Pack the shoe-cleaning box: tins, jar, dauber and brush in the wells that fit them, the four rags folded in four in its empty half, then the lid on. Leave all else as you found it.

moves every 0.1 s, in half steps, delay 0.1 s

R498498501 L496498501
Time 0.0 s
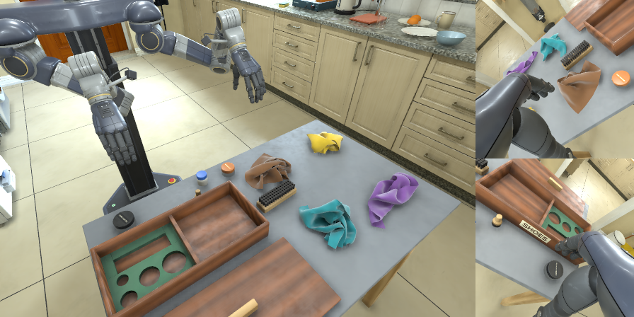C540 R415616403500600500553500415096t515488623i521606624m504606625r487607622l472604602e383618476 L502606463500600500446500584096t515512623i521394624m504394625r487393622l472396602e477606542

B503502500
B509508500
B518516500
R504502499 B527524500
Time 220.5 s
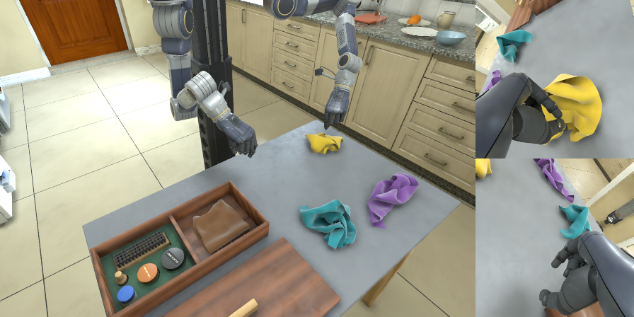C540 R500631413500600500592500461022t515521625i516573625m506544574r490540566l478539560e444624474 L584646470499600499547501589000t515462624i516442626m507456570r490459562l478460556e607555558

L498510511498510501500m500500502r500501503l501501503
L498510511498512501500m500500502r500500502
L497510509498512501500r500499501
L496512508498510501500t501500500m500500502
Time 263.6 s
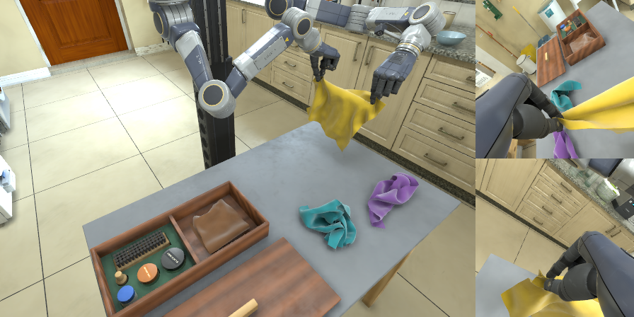C540 R568595469512599507587486547000t514537626i517551625m506545563r490543556l478542551e482590423 L596595425489599491573514567000t510460626i517452625m507455563r490457556l478458551e609563518

hold
hold
hold
hold
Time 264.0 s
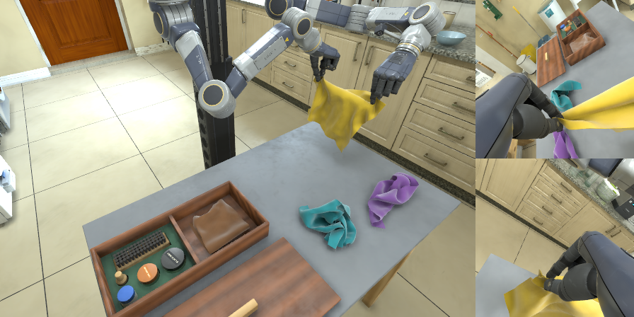C540 R568595469512599507587486547000t514537626i517551625m506545563r490543556l478542551e482590423 L596595425489599491573514567000t510460626i517452625m507455563r490457556l478458551e609563518

hold
hold
hold
hold
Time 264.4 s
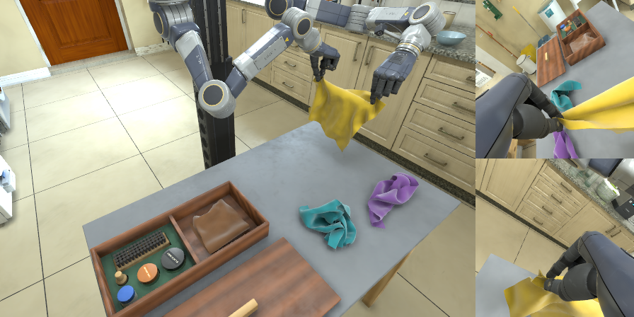C540 R568595469512599507587486547000t514537626i517551625m506545563r490543556l478542551e482590423 L596595425489599491573514567000t510460626i517452625m507455563r490457556l478458551e609563518

hold
hold
hold
hold
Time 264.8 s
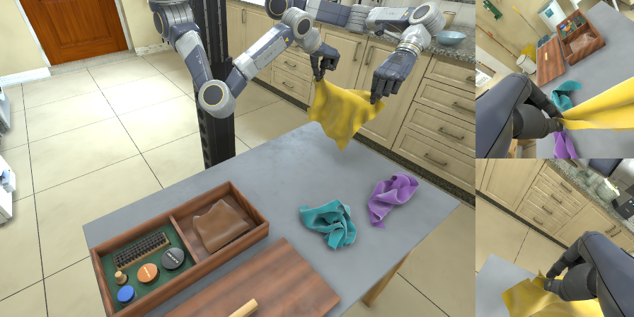C540 R568595469512599507587486547000t514537626i517551625m506545563r490543556l478542551e482590423 L596595425489599491573514567000t510460626i517452625m507455563r490457556l478458551e609563518

hold
hold
hold
hold
R490504501500502500500 L496500501500498500500
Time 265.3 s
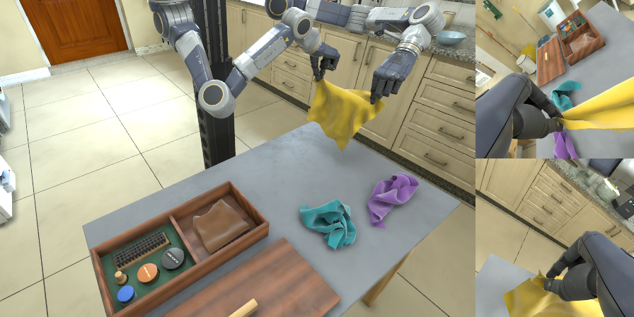C540 R568595469512599507587486547000t514537626i517551625m506545563r490543556l478542551e482590423 L596595425489599491573514567000t510460626i517452625m507455563r490457556l478458551e609563518

R466514494500516500500 L486502515500494500500
R440524486500528500500 L474502530498490501500
R428528482500534500500e434544503 L467500539498488501500
R427528483500536500500e434542510 L465500539499488503500
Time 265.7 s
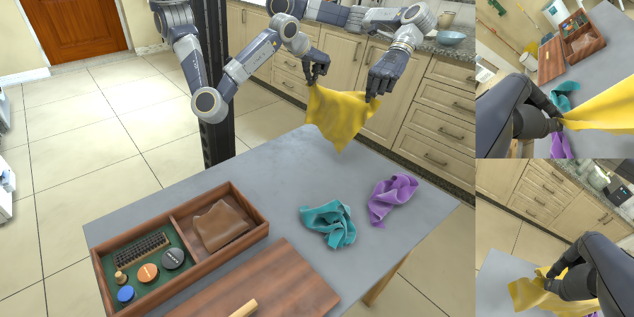C540 R558599466513599505594486530000t514537626i517551625m506545563r490543556l478542551e472597423 L592595430490599489569515571000t510460626i517452625m507455563r490457556l478458551e610565526

R428526482498536501500 L469502538499490503500
R432526481498534501500 L470504537498490501500
R434528480500534500500 L468504536499488503500
R434528480500534500500 L463504540499488503500e490522546
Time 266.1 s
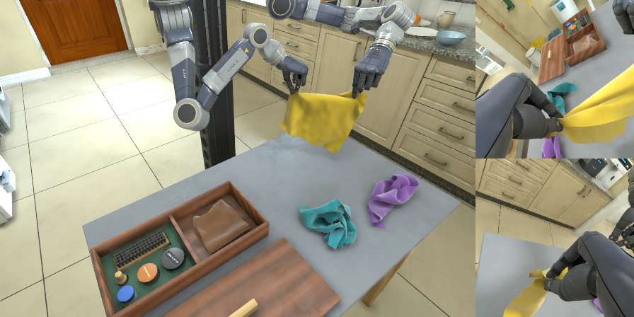C540 R545605462514599501599486507000t514537626i517551625m506545563r490543556l478542551e461605427 L586596437489599487563516576000t510460626i517452625m507455563r490457556l478458551e610568535

R436528479499534503500 L457508542497490503500
R440528478499532503500e440536554 L453510543496490501500
R444528477499532503500e441536562 L452512546496490501500
R445526474498532501500e441530569 L450514546497490503500
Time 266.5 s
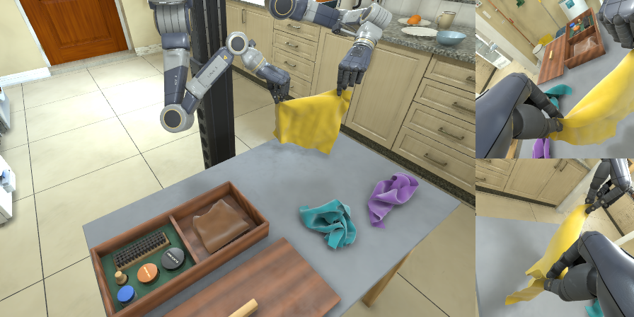C540 R531611457514599498597486482000t514537626i517551625m506545563r490543556l478542551e446615439 L577598447489598484556519580000t510460626i517452625m507455563r490457556l478458551e607573546

R447526476500530500500e433508539 L448516545497490503500
R447526476501530502500e427486503 L448516545497490503500
R447528474499532503500e426474487 L448514545497488503500
R447528476498532501500e429470484 L448514545496488501500
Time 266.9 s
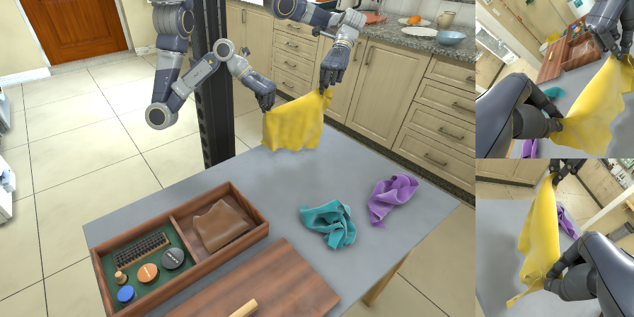C540 R519617451513599494589486456000t514537626i517551625m506545563r490543556l478542551e427615447 L565602458488597480548523585000t510460626i517451625m507455563r490457556l478458551e599579562

R452528476501530502500e439472489 L454516539496490501500
R458528476501530502500e451476493 L462518530497492503500
R473530475501524502500 L475520515498494501500
R485532473499516503500 L492524501
